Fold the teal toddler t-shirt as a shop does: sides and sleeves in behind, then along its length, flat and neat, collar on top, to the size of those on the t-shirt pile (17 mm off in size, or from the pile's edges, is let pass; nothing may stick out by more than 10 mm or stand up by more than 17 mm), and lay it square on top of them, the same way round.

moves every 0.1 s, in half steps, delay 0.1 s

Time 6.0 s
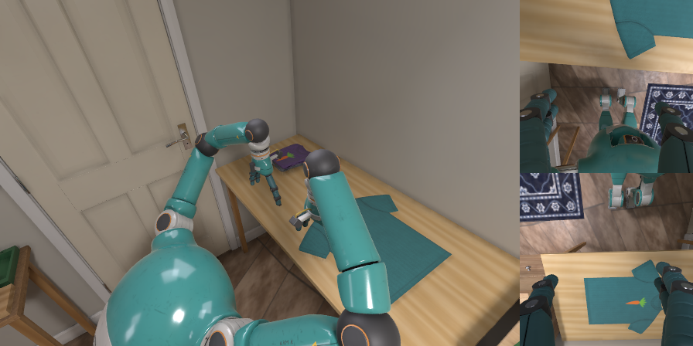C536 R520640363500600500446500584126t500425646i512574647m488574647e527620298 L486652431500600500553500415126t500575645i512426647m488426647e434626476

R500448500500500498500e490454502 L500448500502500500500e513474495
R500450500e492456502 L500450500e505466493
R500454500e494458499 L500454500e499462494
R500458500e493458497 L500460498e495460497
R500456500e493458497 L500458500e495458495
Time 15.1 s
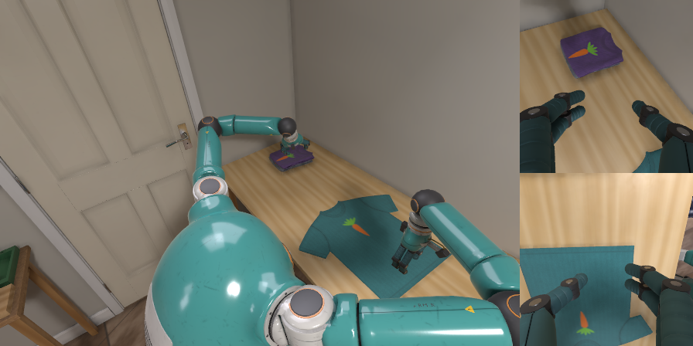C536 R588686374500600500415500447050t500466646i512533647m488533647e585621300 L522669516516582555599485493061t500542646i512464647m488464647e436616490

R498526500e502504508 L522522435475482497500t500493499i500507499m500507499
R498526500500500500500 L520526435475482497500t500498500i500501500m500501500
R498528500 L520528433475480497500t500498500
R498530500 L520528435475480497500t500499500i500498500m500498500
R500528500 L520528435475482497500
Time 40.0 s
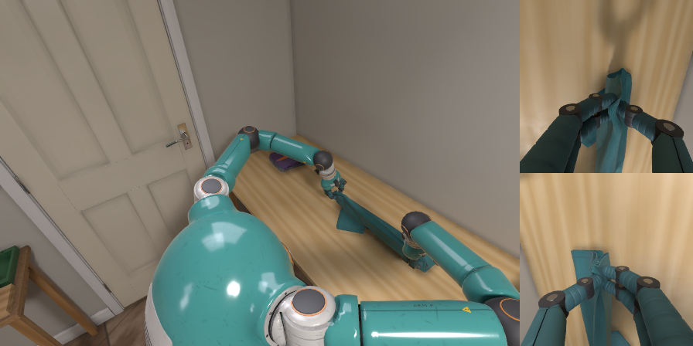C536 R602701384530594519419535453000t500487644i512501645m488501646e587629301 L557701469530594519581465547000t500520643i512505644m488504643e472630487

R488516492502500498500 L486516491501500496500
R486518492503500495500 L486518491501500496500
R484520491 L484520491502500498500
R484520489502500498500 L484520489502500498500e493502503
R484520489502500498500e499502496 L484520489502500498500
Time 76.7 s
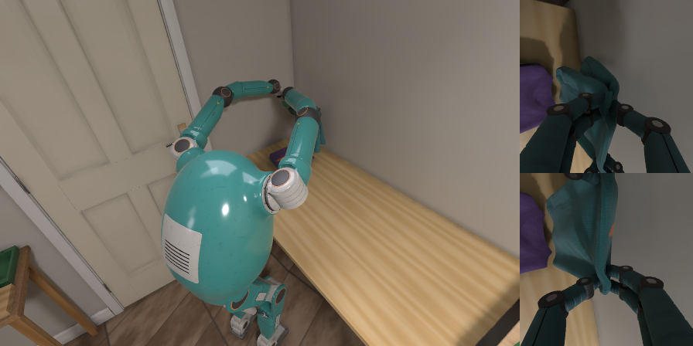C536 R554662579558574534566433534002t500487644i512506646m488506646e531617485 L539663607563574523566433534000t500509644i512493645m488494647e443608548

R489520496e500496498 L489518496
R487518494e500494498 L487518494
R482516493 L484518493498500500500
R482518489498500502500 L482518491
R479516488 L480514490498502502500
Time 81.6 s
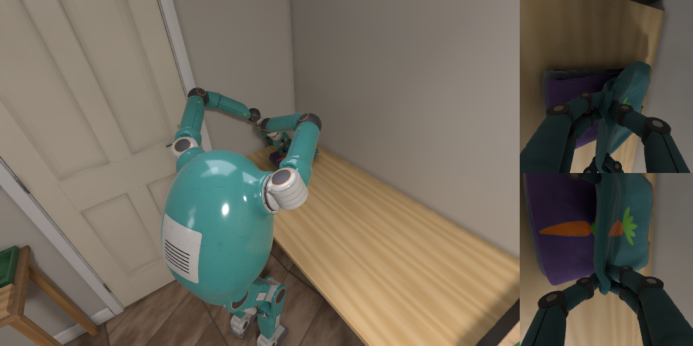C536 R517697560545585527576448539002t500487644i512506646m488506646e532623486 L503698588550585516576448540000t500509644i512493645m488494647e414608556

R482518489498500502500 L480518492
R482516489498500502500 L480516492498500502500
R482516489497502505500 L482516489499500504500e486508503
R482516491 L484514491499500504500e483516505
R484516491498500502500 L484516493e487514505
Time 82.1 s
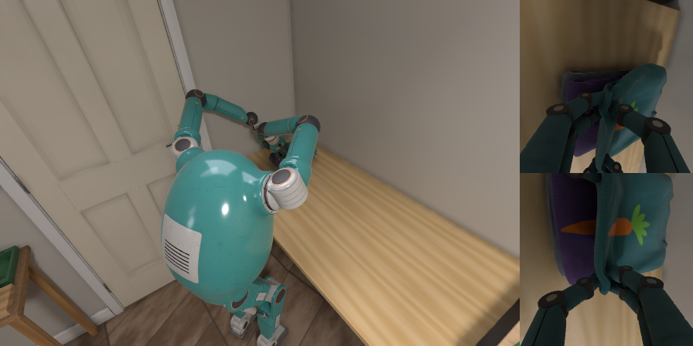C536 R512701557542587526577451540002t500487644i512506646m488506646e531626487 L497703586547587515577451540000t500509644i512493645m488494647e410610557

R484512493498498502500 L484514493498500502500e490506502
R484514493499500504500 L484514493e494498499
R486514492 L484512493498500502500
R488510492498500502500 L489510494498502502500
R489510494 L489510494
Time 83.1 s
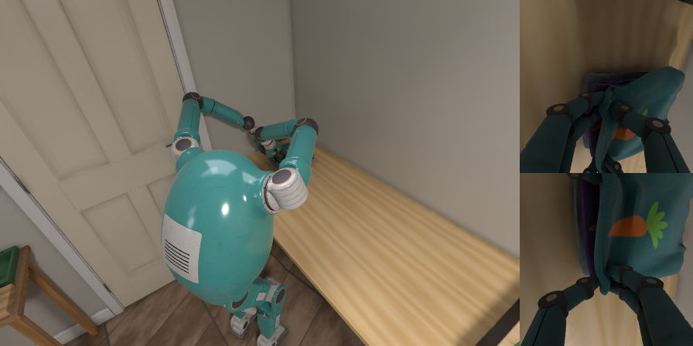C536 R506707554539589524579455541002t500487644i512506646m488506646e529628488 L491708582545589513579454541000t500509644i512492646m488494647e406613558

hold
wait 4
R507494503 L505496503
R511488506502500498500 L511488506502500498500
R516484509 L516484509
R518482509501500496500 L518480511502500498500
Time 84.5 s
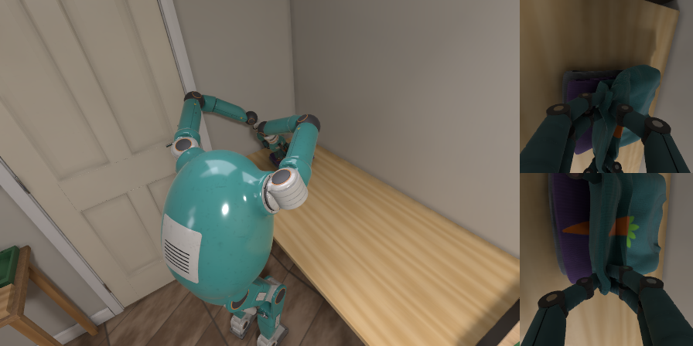C536 R514699558543587526577450540002t500487644i512506646m488506646e531623486 L499700586548586515577450540000t500509644i512492646m488494647e408612558

R525474512501500496500 L523474512501500496500
R525470513 L525472513
R525470513501500496500 L525470513504500497500
R525470513503500495500 L525470513503500495500
R527470513 L527470513
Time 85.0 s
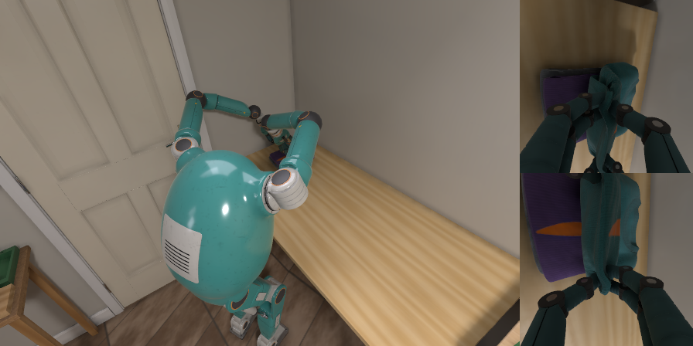C536 R520691561546585528575447539002t500487644i512506646m488506646e532620485 L506692590551584517575447539000t500509644i512493646m488494647e411612558

R529468513502500498500 L527470515502500498500
R529468515501500496500 L529466515502500498500
R530468517 L530466517501500496500
R532468516502502498500 L532468516501500496500
R534468516504500497500 L532470516504500497500
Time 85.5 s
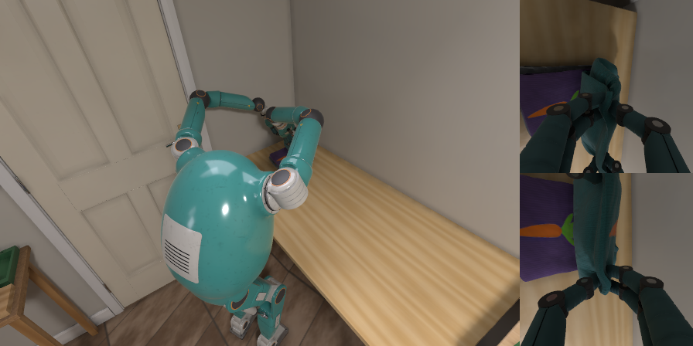C536 R528683565548583528574445539002t500487644i512506646m488506646e534618484 L513684594553583517574444538000t500509644i512493646m488494647e415611557

R534468516501500496500e499484494 L534468516
R532468516501500496500 L532466518502500498500
R530468517 L530468517501500496500
R527468515502500498500 L527470515
R525466513 L525466513502500498500
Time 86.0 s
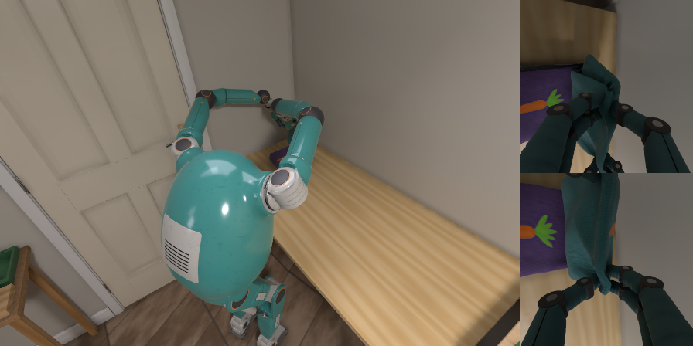C536 R537674570550582529572442538002t500487644i512506646m488506646e534615484 L522675598555581518573442537000t500509644i512493646m488494647e422612557

R520466510 L520464510
R516466507 L516466507
R511466506 L511466506
R509468504 L509468504
R505468503500502500500 L507468505
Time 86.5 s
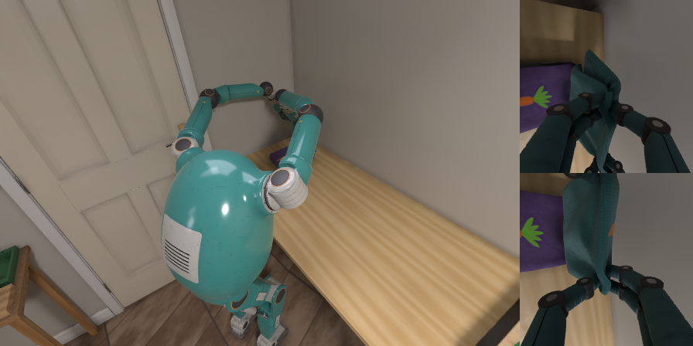C536 R541664572550581530572442538002t500487644i512506646m488506646e533613483 L526666601556581519572441537000t500509644i512493646m488494647e427611555

R502466502 L505466503498500502500
R502466502498502502500 L502466502499502504500
R504468501499502504500 L505468503499502504500
R502472500499504504500 L505472503497502505500
R502472500499504504500 L502472502497502505500
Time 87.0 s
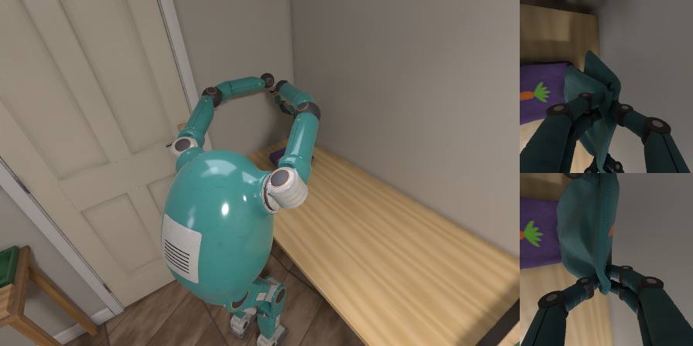C536 R542656573548583528574444537002t500487644i512506646m488506646e530611483 L528657601554583517574444537000t500509644i512493646m488494647e431609554

R498474500499502504500 L502474502499502504500
R498478500498502502500 L502476502499502504500
R500488500
R500496500498500500500
hold
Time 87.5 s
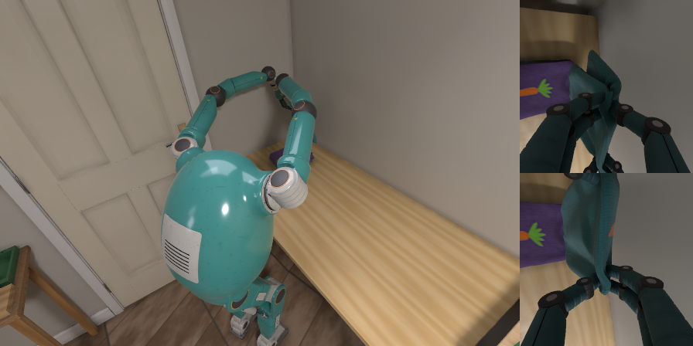C536 R542650572547585526576447536002t500487644i512506646m488506646e527609484 L528651601551585515577447537000t500509644i512493646m488494647e436608552

R500500500
hold
hold
hold
hold
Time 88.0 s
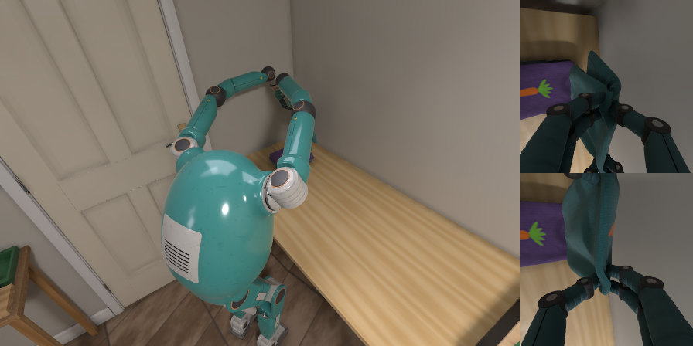C536 R542650572547585526576447537002t500487644i512506646m488506646e527610484 L528652601551585515577447537000t500509644i512493646m488494647e436608552

hold
L500498500
hold
hold
hold
hold
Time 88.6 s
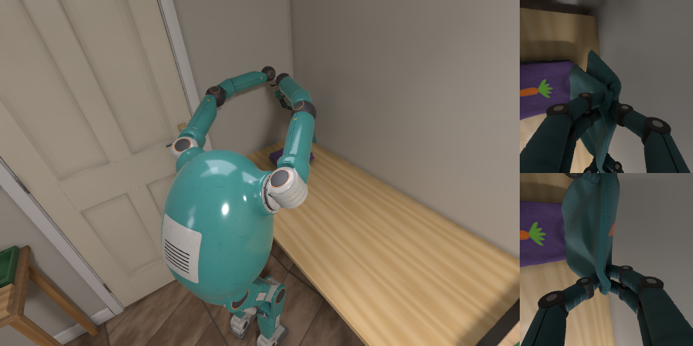C536 R542650572547585526576447537002t500487644i512506646m488506646e527610484 L528651601551585515577447537000t500509644i512493646m488494647e436608552

hold
hold
hold
hold
hold
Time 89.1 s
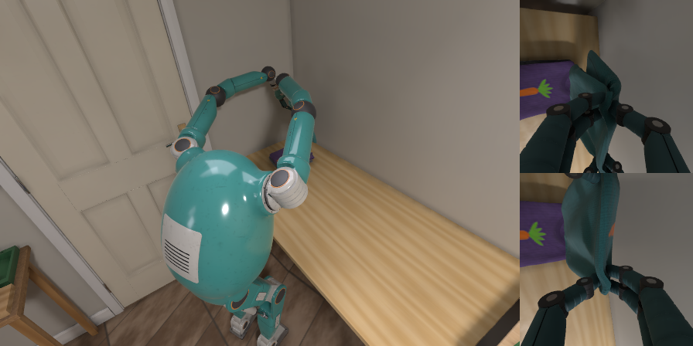C536 R542650572547585526576447537002t500487644i512506646m488506646e527610484 L528651601551585515577447537000t500509644i512493646m488494647e436608552

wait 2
B499499500
B496495500
B491490500
B486485500
B482480500
B478476499
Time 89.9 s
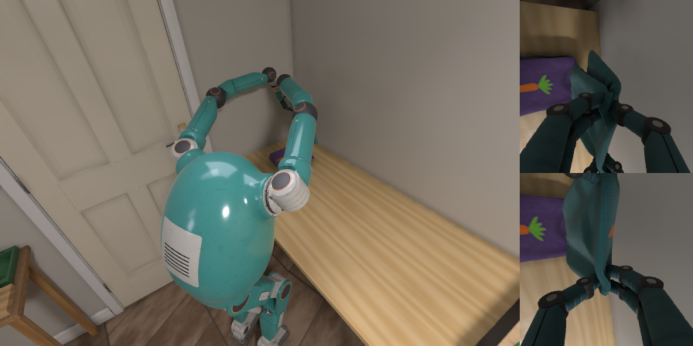C536 R543651566547585525576447537002t500487644i512506646m488506646e528610476 L529652595551585515577447537000t500509644i512493646m488494647e437608543

B475472499
B473469500
B470467500
B469466499
B468464499
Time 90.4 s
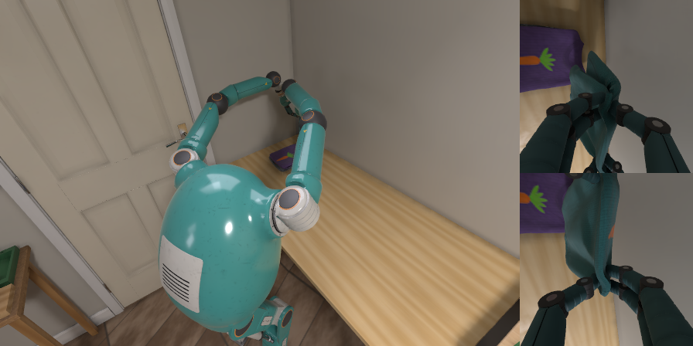C536 R548651547547585525576447537002t500487644i512506646m488506646e532610458 L534652576551585515577447537000t500509644i512493646m488494647e441608526

B467464500
B468464500
B469465499
B470467499
B472469499
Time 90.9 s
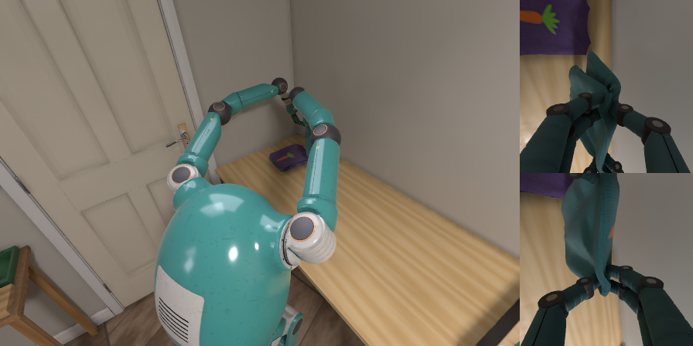C536 R553650520547585525576447536002t500487644i512506646m488506646e537610432 L540651549551585515577447536000t500509644i512493646m488494647e447608500

B475472500
B478476500
B482480500
B486484500
B490489500
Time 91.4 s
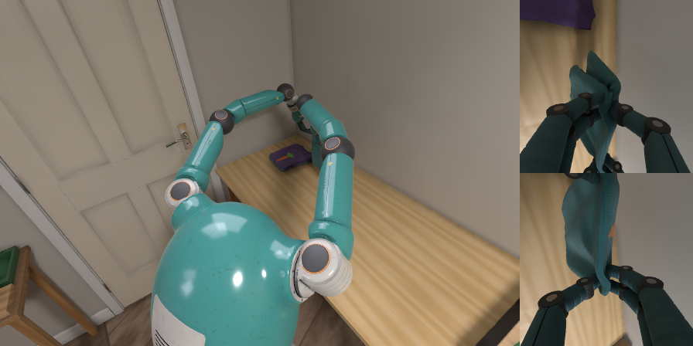C536 R557650500547585525577447536002t500487644i512506646m488506646e541610413 L544651529551585515577447536000t500509644i512493646m488494647e451608481

B495494499
B499498496
L499502504 B500500486
B500501470
B500500454
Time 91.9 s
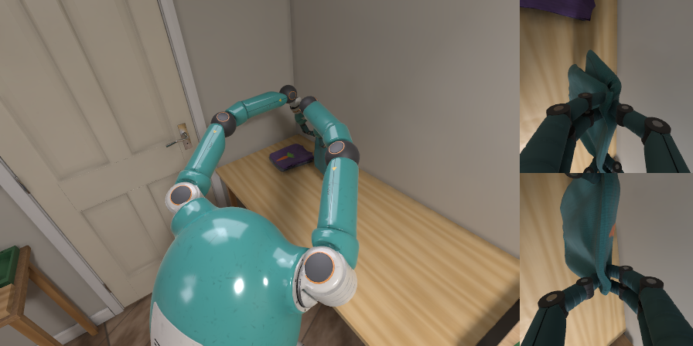C536 R562651494548585524578447534002t500487644i512506646m488506646e545610405 L549652524552585513578447534000t500509644i512493646m488494647e457608477

B500500443
B500500436
B500500434
B500500436
B500500444
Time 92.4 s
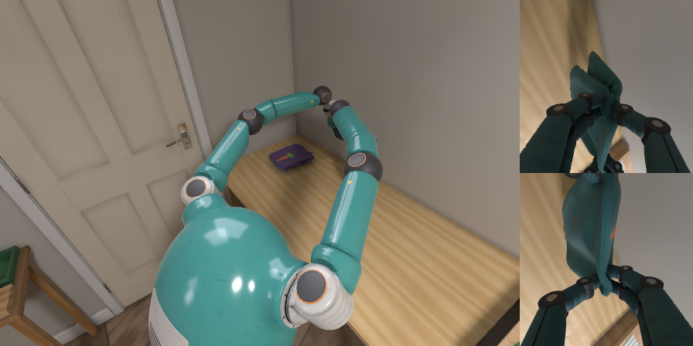C536 R589650470551585514583447518002t500487644i512506646m488506646e553610388 L582652502553585502583447517000t500509644i512493646m488494647e480608475

B500499456
B500499471
B500500487
hold
hold
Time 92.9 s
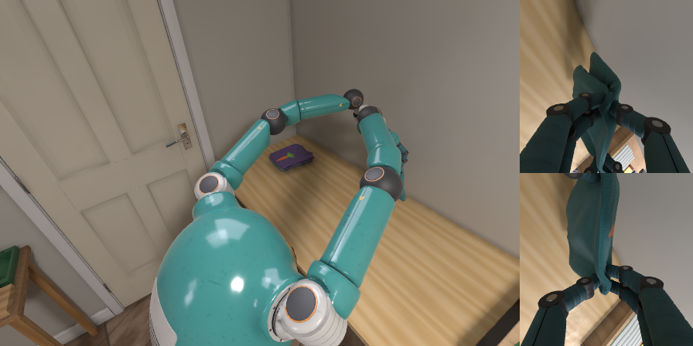C536 R604650450553585506585447505002t500487644i512506646m488506646e557610374 L602651482553585495585447505000t500509644i512493646m488494647e498608471

hold
hold
hold
hold
R500500498500496502500 L496500499500496500500
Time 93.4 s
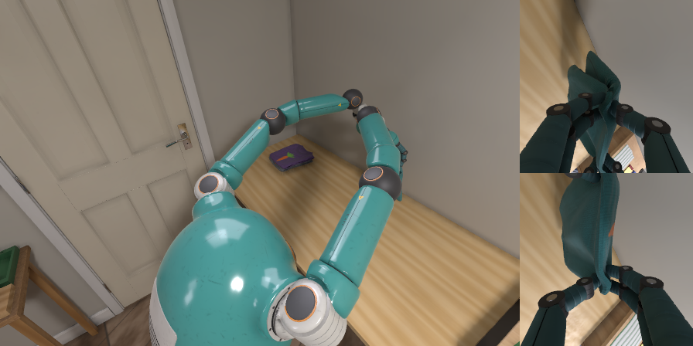C536 R604650451553585506585447505002t500487644i512506646m488506646e557610375 L602651483553585495585447505000t500509644i512493646m488494647e497608471

R499500494501492504500 L491500494500492502500
R500500490501490504500 L488498490501490504500
R498500490501488504500 L486498489499490504500
R500500490499488504500 L484500489499488504500
R500500490499486504500 L484500489499486504500
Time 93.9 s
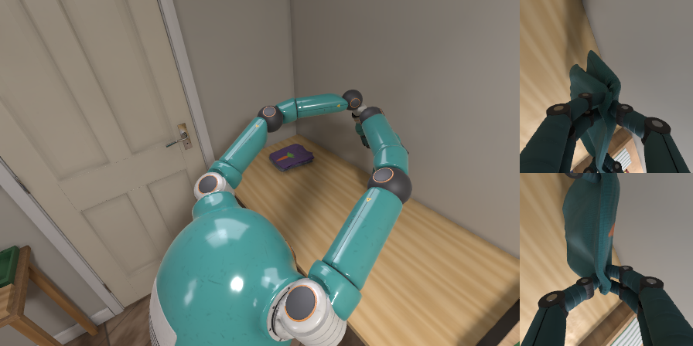C536 R604650449549586511585449513002t500487644i512506646m488506646e562608369 L599652481551586499585449512000t500509644i512493646m488494647e494604472

R500500490499484506500 L483500487499484504500
R500500488499482506500 L480500483499482506500
R500500488499482506500 L480498481499480506500
R499498486497480507500 L478500482499480506500
R500500488497478507500 L476500480497480507500
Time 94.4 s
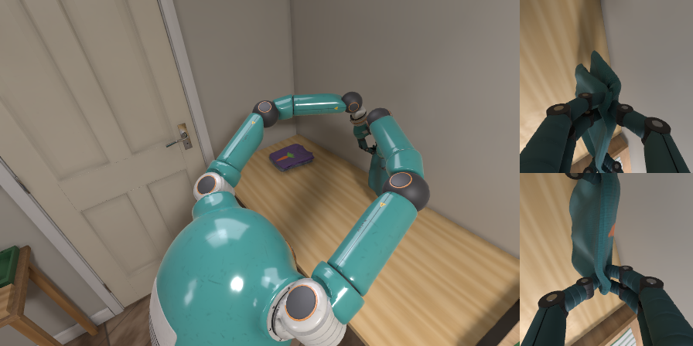C536 R603651446544588517585453525002t500487644i512506646m488505646e567607363 L594651477547588505585453526000t500509644i512493646m488494647e492599471

R502500487497478507500 L476500480497478507500
R500500488497478507500 L475500478497476507500
R500500488497478507500 L477500474497476507500
R499502486495476507500 L475500474495476507500
R500502488495474507500 L475500474495476507500
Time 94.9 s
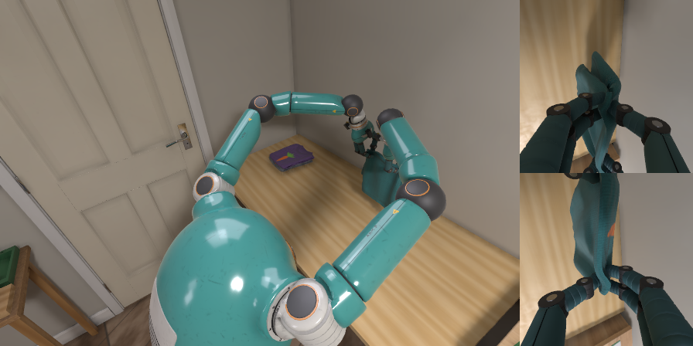C536 R603650443534591523580459544002t500487644i512506646m488505646e572608357 L588652471540591512580459545000t500509644i512493646m488493647e490593469

R500500488495474507500 L474500472495474507500
R498500488495474507500e508498486 L476500470495474507500e500476480
R498500488495474507500 L475500468495474507500
R498500490495474505500 L475500468495474505500
R498502490493472505500 L473502468493472505500
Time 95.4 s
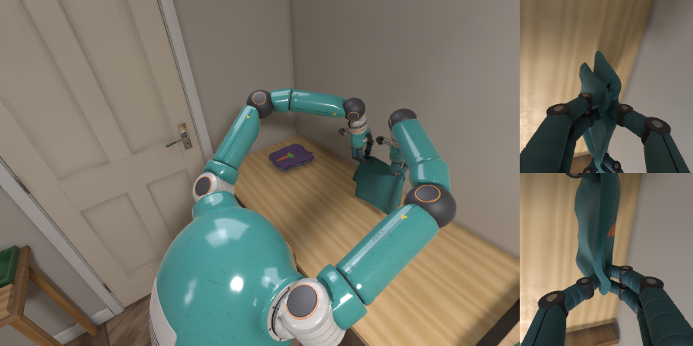C536 R602651440522594525569467565001t500487644i512506646m488505646e574609353 L581652463531594517569466564000t500509644i512493646m488493647e489587465

R496502491493472505500 L475502468493472505500
R494502491493472505500 L477502466493472505500
R496500491493472505500 L477500466493472505500t500475485e507500495
R495502493493472503500 L477500466493472505500
R493502493493472503500 L479502465493470503500
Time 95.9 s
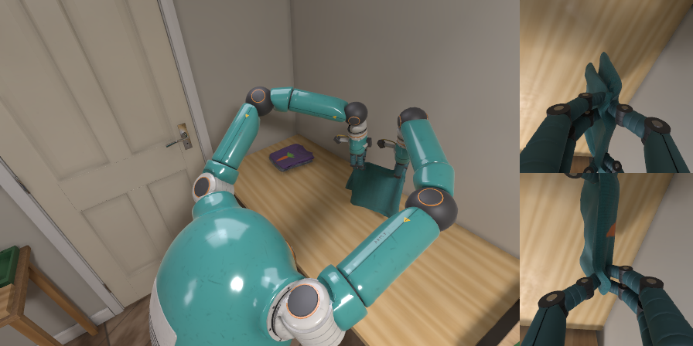C536 R601651437510597524550474582001t500487644i512506646m488505646e575611353 L574652454521596518551474582000t500508643i512493646m488493648e489584462

R493502493493472503500 L481502463493472503500
R495502493493472503500 L481502463493472503500
R493504493493472503500 L481504465493472503500e503498493
R491504494492472502500 L481504467492472502500e504504501
R491504494492472502500 L483504465492472502500e504502499
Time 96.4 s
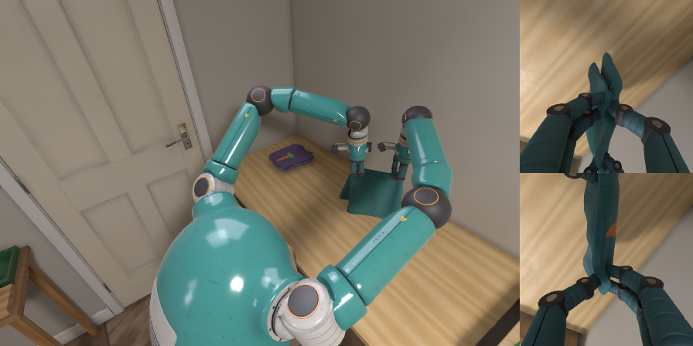C536 R599652435501598519527482595001t500487644i512506646m488504646e574612356 L568653444513598516527481594000t500508643i512493646m488493648e490582459

R491504496494474501500 L485504464492474502500
R489508494494474501500 L487506464492474502500
R489506494492474500500 L487504466494474501500
R489504496492476500500 L488506468494476499500
R489504496494476499500 L488506470492476500500
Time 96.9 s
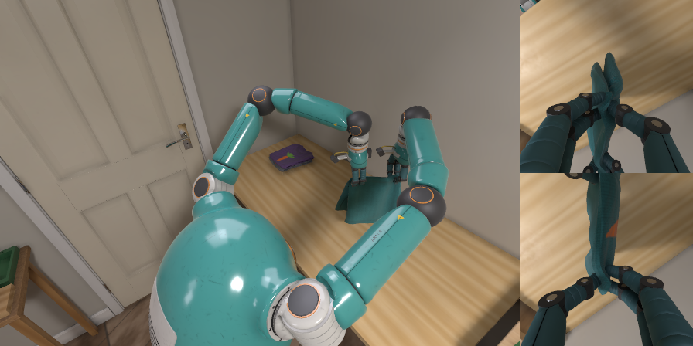C536 R596653433497599512502488599001t500487644i512506646m488504646e573613359 L564654434509599512502488599000t500508643i512493646m488493648e491581457

R489506494494476499500 L490506469492476500500e504500497
R489506494494478499500 L492506469494478499500e506506501
R489506496494480499500 L492506471496478499500e504504499
R489506496496480499500 L493504473496480499500
R489504496496480499500 L493504475496482499500
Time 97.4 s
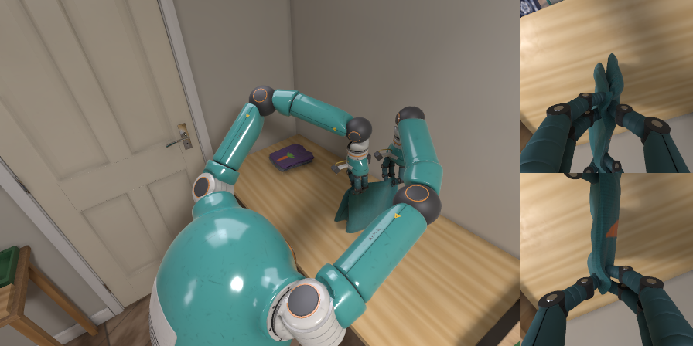C536 R593655432495600505481494598001t500487644i512506646m488504646e572614360 L561656426507599508480493598000t500508643i512493646m488493648e492582455

R489504494496482499500 L493504477496482499500
R489504496496484499500e498494500 L494504479496482499500
R491504496496484499500 L496504480496484499500
R491504498496486501500 L497504482496486499500
R491504498498486500500 L497504482496486499500
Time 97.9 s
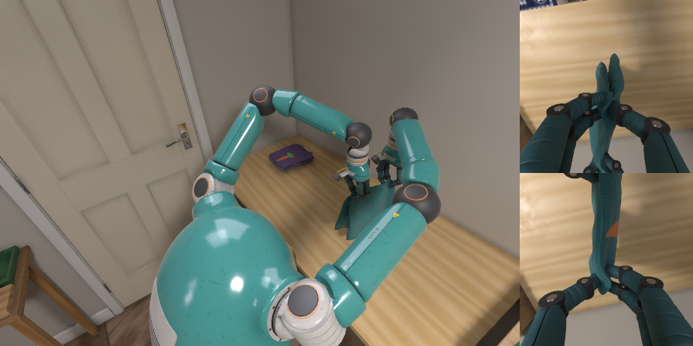C536 R589656431496600500463498593000t500487644i512505646m488504646e571613361 L560657419507600505463498593000t500508643i512493646m488493648e493580453

R491504498498488498500 L497504484498488498500
R493502497498492498500 L498502488498492498500
R496502499498494500500 L498500492498496500500
hold
R500500500500500500500
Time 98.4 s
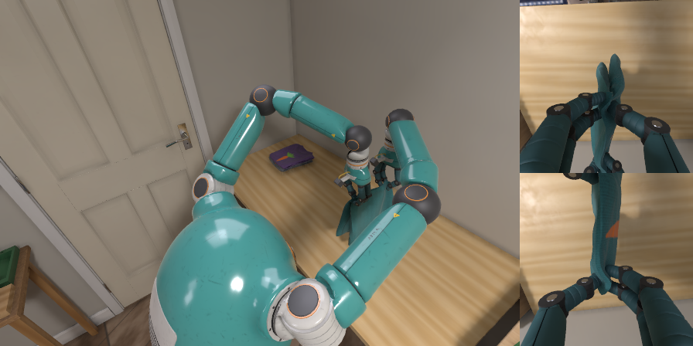C536 R588657430497600498455500590000t500487644i512505646m488504646e571613360 L559658416508600504456500590000t500508643i512493646m488493648e493580452

hold
hold
hold
hold
hold
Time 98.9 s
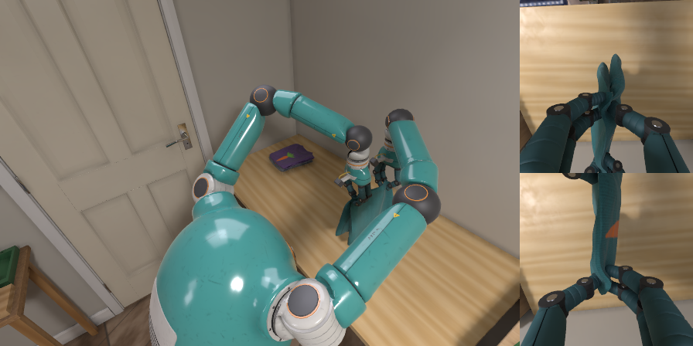C536 R588657430497600498456500590000t500487644i512505646m488504646e572613360 L559658416507600504456500590000t500508643i512493646m488493648e493580452

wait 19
R500510500 L500512500
R500522500 L500522500
R502528498 L500526500
R502524498 L500526500
R500524500 L500526500
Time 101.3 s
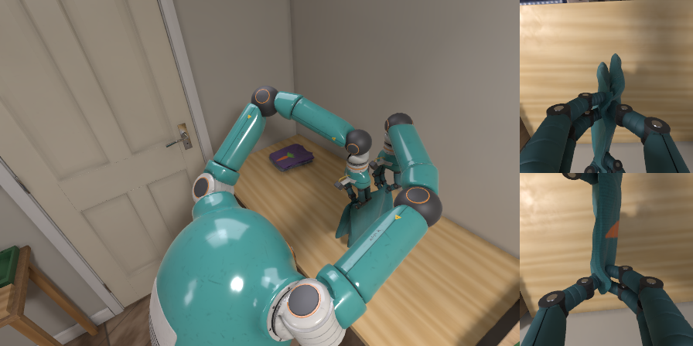C536 R588661430497600498456500590000t500487644i512505646m488504646e573615360 L559662416507600504456500590000t500508643i512493646m488493648e494581452

R500526500 L500524498
R500524498 L500522498
R502522498 L500522498
R502520498 L502520498
R503516495 L503518495
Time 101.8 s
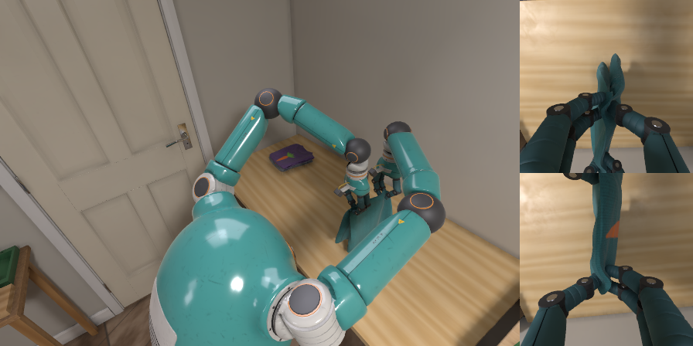C536 R588667430497600498456500590000t500487644i512505646m488504646e574619358 L559669415507600504456500590000t500508643i512493646m488493648e497583452

R508514486 L506514487
R512512477e513498475 L510512478
R515512471 L515510471
R514510469 L514510469
R510512476 L512510475
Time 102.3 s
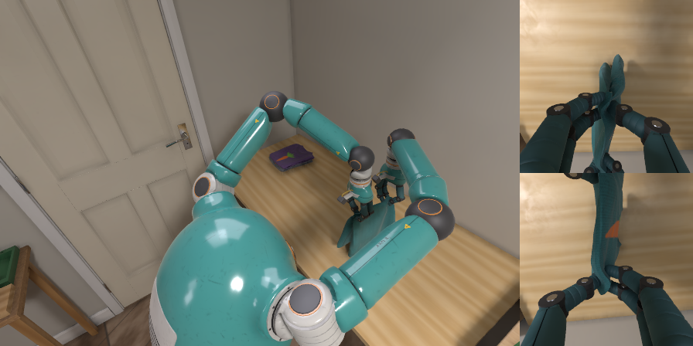C536 R590671425497600498456500590000t500487644i512505646m488504646e578620353 L562672411507600504456500590000t500508643i512493646m488493648e501585449

R506508489 L506510489
R497510507 L497510507
R492510520 L490510520
R487510527 L487510527
R485510529 L485510529
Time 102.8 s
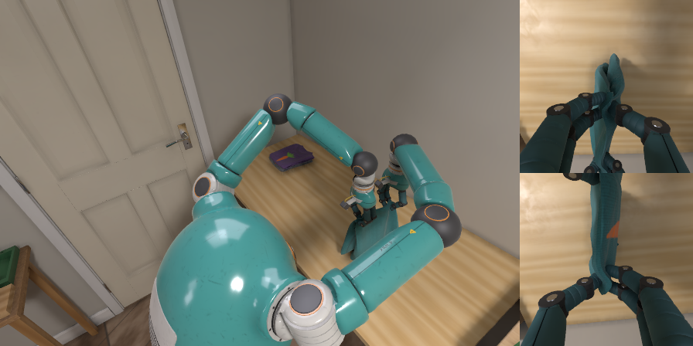C536 R591674424497600498456500590000t500487644i512505646m488504646e579622352 L562675410507600504456500590000t500508643i512493646m488493648e502586448

R485510529 L485510529
R485510529 L485510529
R487508527 L487508527
R488508523 L488510523
R492512514 L492512514
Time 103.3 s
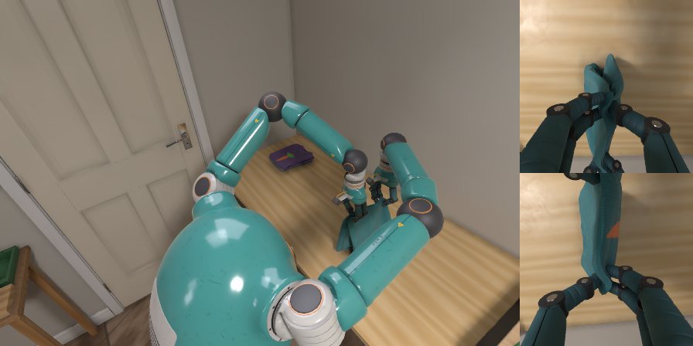C536 R587677432497600498456500590000t500487644i512505646m488504646e575624360 L558678417507600504456500590000t500508643i512493646m488493648e499586454

R497516507 L497514505
R504516497 L500516498
R503518495 L503518495
R505520493 L505520493
R506520489 L504520489
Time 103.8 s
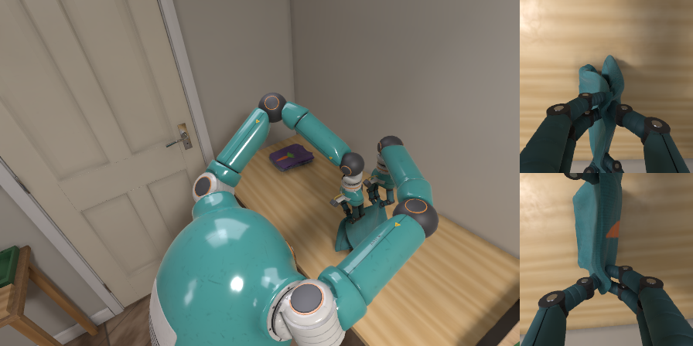C536 R586682433497600498456500590000t500487644i512505646m488504646e574627361 L558683419507600504456500590000t500508643i512493646m488493648e500588454

R508522486e509502486 L506520487
R507520484 L507520484
R504510491 L504514491
L502504498
hold
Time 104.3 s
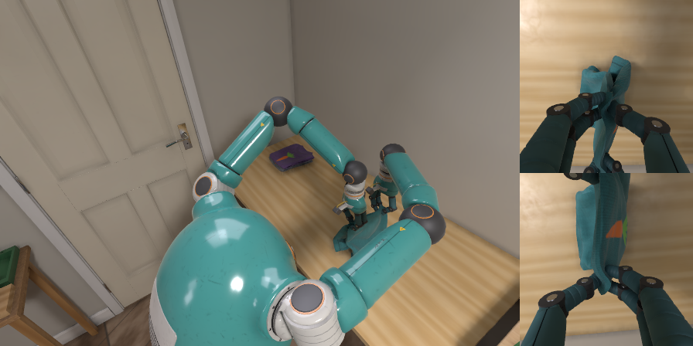C536 R588686430497600498456500590000t500487644i512505646m488504646e576627358 L559688416507600504456500590000t500508643i512493646m488493648e503590452

R498500500
hold
hold
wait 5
R498492500 L498492500
R496482503 L496482501
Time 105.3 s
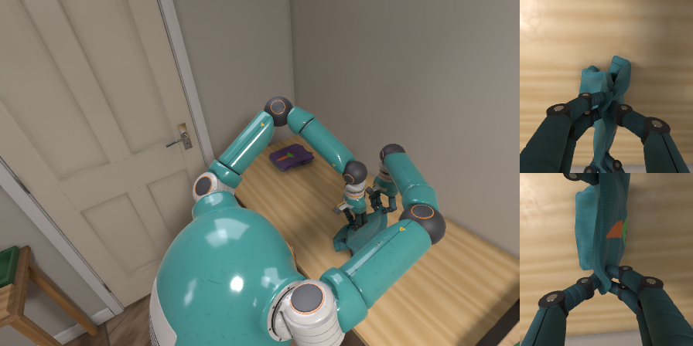C536 R588686430497600498456500590000t500487644i512505646m488504646e576627358 L559687416507600504456500590000t500508643i512493646m488493648e503590452

R495474505 L494474503
R493470505 L491470506
R491466508 L489466508
R490464510 L490464510
R486464513 L488464512
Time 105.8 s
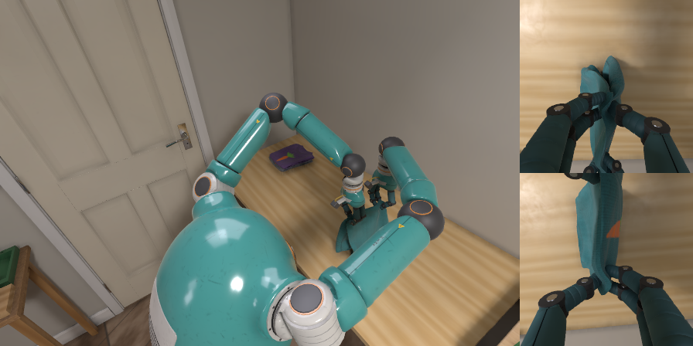C536 R586679431497600498456500590000t500487644i512505646m488504646e575624359 L557680417507600504456500590000t500508643i512493646m488493648e499587454

R487464515 L484464513e473478507
R485464517 L485466515
R483466518 L483468518
R483472520 L482470522
R484474521 L482472522
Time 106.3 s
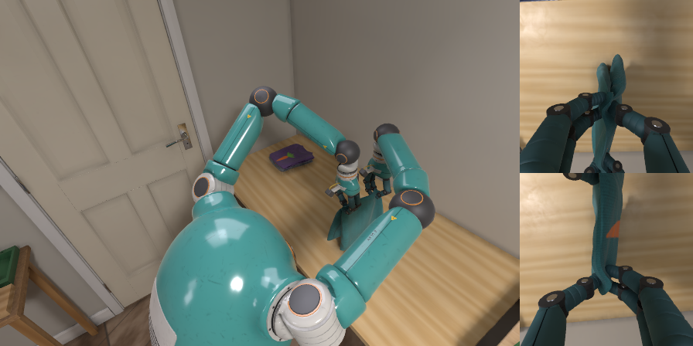C536 R582669435497600498456500590000t500487644i512505646m488504646e571620364 L553671421508600504456500590000t500508643i512493646m488493648e492582457

R484478521 L484478521
R484480521 L485482519
R487484519 L485486519
R490490512 L489490514
R496500503502500500500 L496500503502498502500
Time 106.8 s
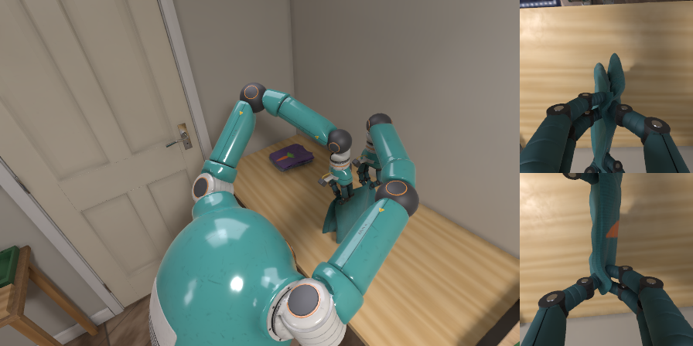C536 R578664441497600498456500590000t500487644i512505646m488504646e565617370 L549665427508600504456500590000t500508643i512493646m488493648e484580461

R505512493504500501500 L502510491504498501500
R509518486505500503500 L508516486504500501500
R507518484505500503500 L509518484505500503500
R507516484505500503500e524502469 L509516484507500503500
R509514482507498503500 L507516482506500501500
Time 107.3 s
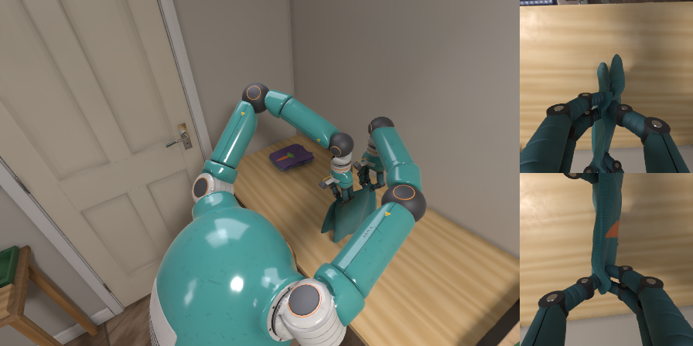C536 R578666439495600501456497590000t500487644i512505646m488504646e569619366 L549667425506600507456496590000t500508643i512493646m488493648e488580458

R510514480507498503500 L508514480504500501500
R512514477505500503500 L512512477505500503500
R512514475505500503500 L513512475505498503500
R511512473507500503500 L513514473507498503500
R513514471505500503500 L513514473507500503500
